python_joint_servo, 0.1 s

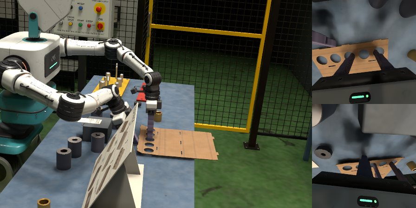R joints 79 28 -93 105 -126 69 -94, 525 -34 20, 44 19 -88, 1 98 22, 0. L joints 94 10 -109 59 102 -74 50, 582 72 17, 3 -2 -100, -6 100 -2, 79. Torso joints 365. Base. Camera 700 -1744 825, -5 94 -34, 99 9 8
right.servo_j([1.387, 0.495, -1.619, 1.832, -2.192, 1.202, -1.634])
right.gripper.move(0.000)
left.servo_j([1.637, 0.175, -1.909, 1.027, 1.788, -1.291, 0.872])
left.gripper.move(0.079)
torso.move(0.365)
base.move(0.000, 0.000, 0.000)

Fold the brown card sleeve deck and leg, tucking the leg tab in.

right.servo_j([1.377, 0.488, -1.627, 1.825, -2.293, 1.183, -1.591])
left.servo_j([1.615, 0.161, -1.922, 1.030, 1.778, -1.293, 0.827])
left.gripper.move(0.070)
